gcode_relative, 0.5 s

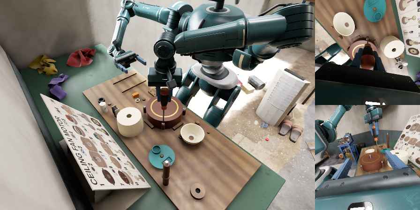R 382 -174 1009, 3 100 1, 100 -3 0, 100. L 454 114 1042, -1 -2 -100, 73 -69 1, 29. Base. Camera 784 460 1485, -46 -54 -71, -75 66 -1

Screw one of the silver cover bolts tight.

T2 G91 G1 X1.2 Y-3.7 Z-1.1 A0.6 B-0.5 C-55.9 S0.0
